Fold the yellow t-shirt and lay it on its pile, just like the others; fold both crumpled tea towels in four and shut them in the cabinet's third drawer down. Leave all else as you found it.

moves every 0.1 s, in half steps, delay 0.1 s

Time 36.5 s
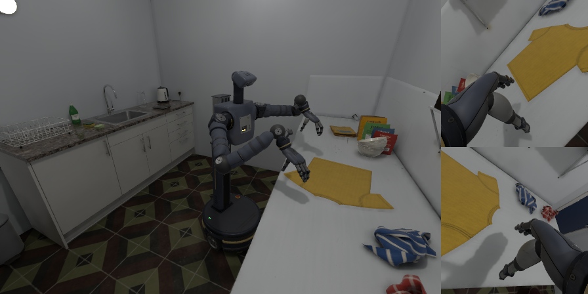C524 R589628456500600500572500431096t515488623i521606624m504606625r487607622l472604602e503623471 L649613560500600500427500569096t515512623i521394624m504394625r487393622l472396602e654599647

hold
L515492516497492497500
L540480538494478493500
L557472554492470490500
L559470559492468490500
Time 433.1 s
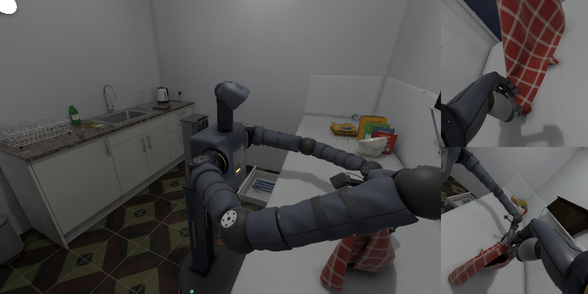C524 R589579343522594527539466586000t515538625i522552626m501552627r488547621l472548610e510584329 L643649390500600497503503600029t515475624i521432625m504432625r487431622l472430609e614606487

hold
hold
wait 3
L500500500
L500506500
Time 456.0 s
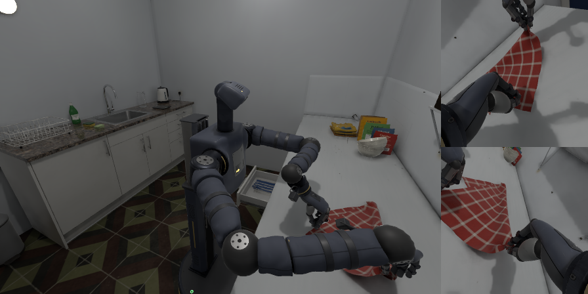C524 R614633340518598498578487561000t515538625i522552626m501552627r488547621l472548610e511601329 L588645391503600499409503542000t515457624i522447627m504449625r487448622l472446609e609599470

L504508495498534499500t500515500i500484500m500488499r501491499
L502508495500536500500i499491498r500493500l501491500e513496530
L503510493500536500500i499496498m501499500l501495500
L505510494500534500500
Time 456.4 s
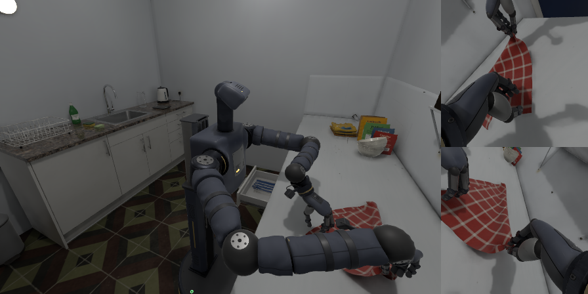C524 R614633340518598498578487561000t515538625i522552626m501552627r488547621l472548610e511601329 L589647390503600498426503567031t515476624i522430627m503430625r488432622l472430610e612599478

L504510495500534500500t500500501i499500499m501500500
L504508495500534500500
L503508493499536502500
L505510494499536502500
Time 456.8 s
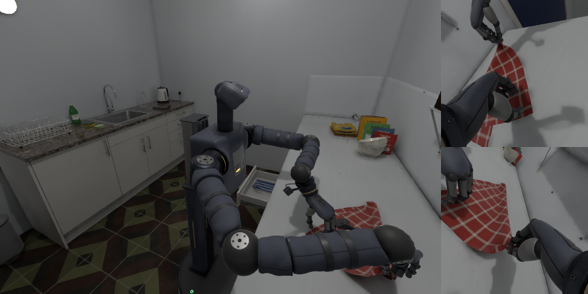C524 R614633340518598498578487561000t515538625i522552626m501552627r488547621l472548610e511601329 L590649388503600498443503582032t515477625i521430625m504430625r487430622l473428610e613600482

L504508495498528499500
L501504498498514499500
hold
hold
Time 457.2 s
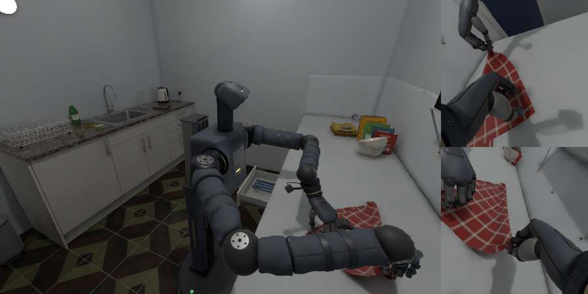C524 R614633340518598498578487561000t515538625i522552626m501552627r488547621l472548610e511601329 L591650387502600497460504592032t515477625i521430625m504430625r487430622l473428610e614602485

hold
hold
L502508501e500498500
L500518500e500502500
L500520500
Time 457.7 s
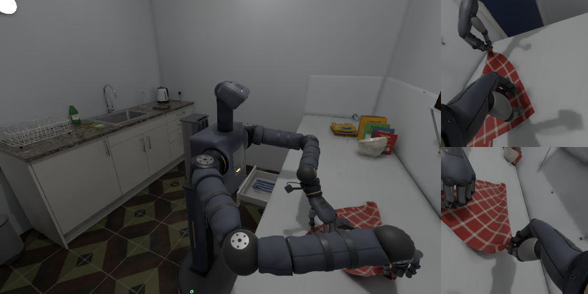C524 R614633340518598498578487561000t515538625i522552626m501552627r488547621l472548610e511601329 L591652387502600496460504592032t515477625i521430625m504430625r487430622l473428610e614602485

L500520500
L500520500
L499518502
L497510501
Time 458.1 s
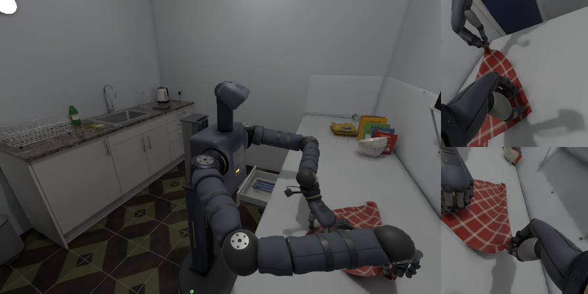C524 R614633340518598498578487561000t515538625i522552626m501552627r488547621l472548610e511601329 L591655387502600496460504592032t515477625i521430625m504430625r487430622l473428610e614604485

L499508502502500501500
Lt501500500
hold
Lt501495500i500504500m500504500r500505500l500504500
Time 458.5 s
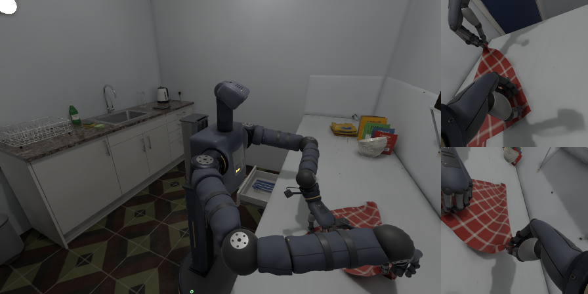C524 R614633340518598498578487561000t515538625i522552626m501552627r488547621l472548610e511601329 L591656387501600497460503592031t514476624i521430625m504430625r487430622l473428610e614604485

Li500505500m500505500r500506500
Lt501495500m500505500r500506500l500505500
Lt501495500i500505500m500505500r500506500l500505500
Lt501495500i500505500m500505500r500506500l500505500
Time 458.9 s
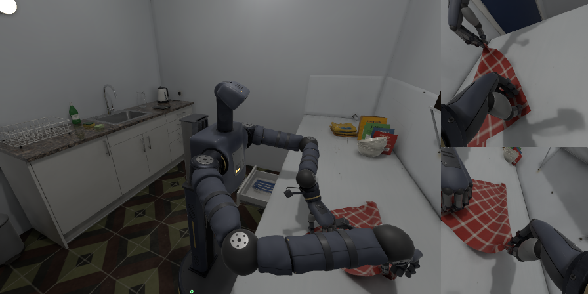C524 R614633341518598498578487562000t515538625i522552626m501552627r488547621l472548610e511601329 L591656387501600497460503592023t514473625i521434625m504435625r487436622l473432610e614604485

Lt501495500i500505500m500505500r500506500l500506500
Lt501494500i500505500m500505500r500506500l500506500
Lt501494500i500505500m500505500r500506500l500506500
Lt500494500i500505500m500506500r500506500l500506500
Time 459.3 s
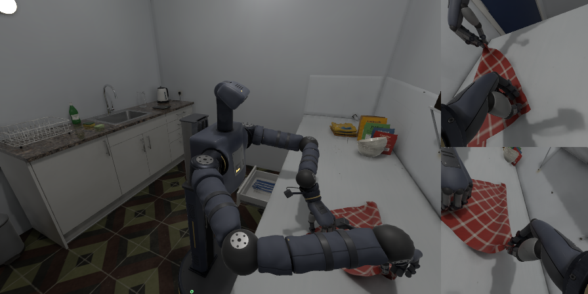C524 R614633341518598498578487562000t515538625i522552626m501552627r488547621l472548610e511601329 L591656387502600497460503592013t515468625i521441625m504441626r487444622l473440610e614604485

Lt500493500i500505500m500506500r500506499l500506500
Lt500492499i500506500m500505500r500506499l500506500
Lt501491499i500506500m500505500r500505500l500506499
Lt501491499i500506499m500506500
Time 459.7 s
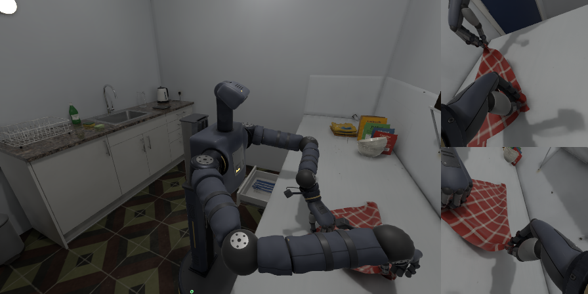C524 R614633341518598498578487561000t515538625i522552626m501552627r488547621l472548610e511601329 L591656387502600497460503592002t514464625i521446626m504448626r487451621l472447610e614604485

Lt501491499i500506498l500503500
Lt502493499i500503499m500502499
Lt503481493i499510496m500505496
Lt504469486i498516493m501509495
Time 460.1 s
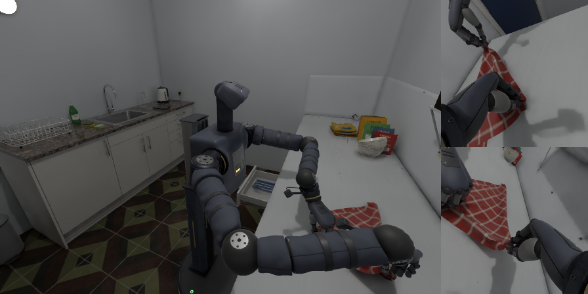C524 R614633340518598498578487561000t515538625i522552626m501552627r488547621l472548610e511601329 L591656387502600497460504592000t514462626i521449626m504450627r487453622l472451610e614604485

Lt506462480i498521490m501512494
Lm501511494
Li495519491
hold
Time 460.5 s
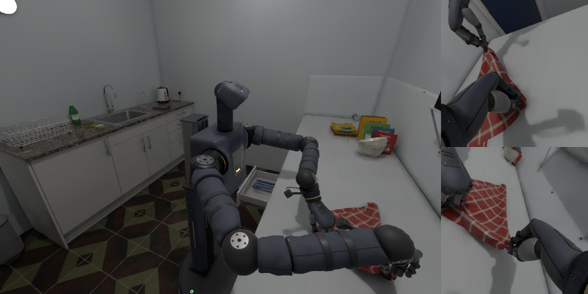C524 R614633340518598498578487561000t515538625i522552626m501552627r488547621l472548610e511601329 L591656387502600497460504592000t513460625i522450626m502451625r487453622l472451610e614604485

Li497520490
Lt506463481m503510495
Lt506462481i496520490
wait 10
R499494502500502500500 L501492503500502500500
R497486501 L500478504499506497500
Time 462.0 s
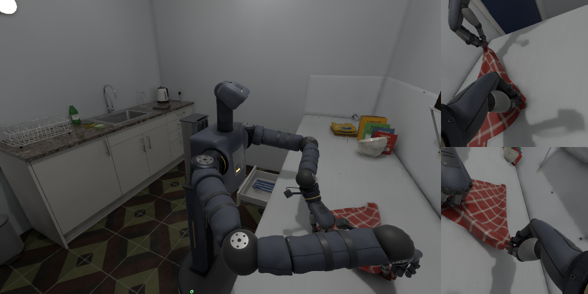C524 R614633341518598498578487561000t515538625i522552626m501552627r488547621l472548610e511601329 L591655387502600497461504592000t513459625i522450626m502451626r487453622l472451610e614604485

R496482500500502500500 L500468504499506497500
R493482501500502500500 L499464506499506497500
R491482500500502500500 L501462507
R493482501500502500500 L500464504498506499500
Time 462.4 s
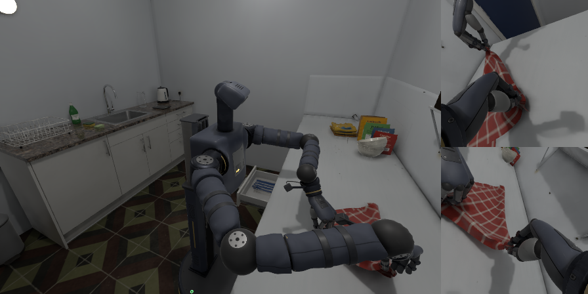C524 R613629341518598498579487560000t515538625i522552626m501552627r488547621l472548610e510599328 L591648389504600496465505593000t512457625i522452625m502451626r487453622l472451610e615600487

R495482502500504500500 L500464504499506497500
R494480504 L500464509499506497500e504470511
R483474512501502498500 L504456521499510497500e507468523
R475468522501502498500 L509446535502516496500
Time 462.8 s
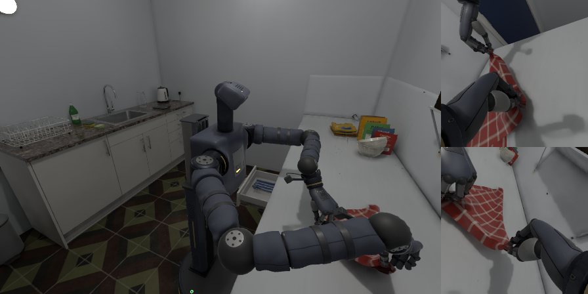C524 R611624342518598498580486558000t515538625i522552626m501552627r488547621l472548610e508598328 L591640391505600495470506595000t512457625i522452625m502451626r487453622l472451610e616594490

R472462527499504497500 L510440542501518494500
R472462529499504497500 L509442543501518494500
R472462527499502497500 L512442542501518494500
R472466527499502497500 L512444542501518494500t508465482
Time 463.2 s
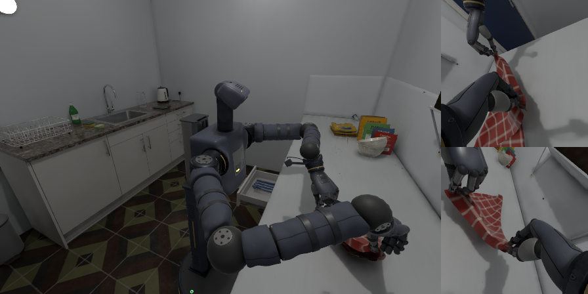C524 R605616348520598497581485556000t515538625i522552626m501552627r488547621l472548610e502595326 L594627400509599494484507598000t511457625i522452625m501450626r487453622l472451610e617588501

R472464527499504497500 L510444542501516494500
R471462526499504497500 L510442542502516495500
R470464528499502497500 L510442542502518495500
R472464527499502497500e479482497 L510442542501518494500e494474543
